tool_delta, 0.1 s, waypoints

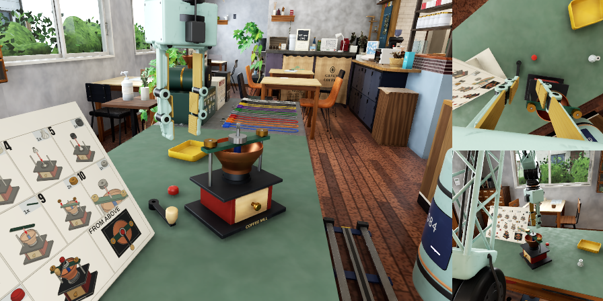R -91 173 641, -2 100 0, 79 2 62, 52. Camera 380, 1 34 94, 100 -2 0

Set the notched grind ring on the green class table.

R464547459498498500503
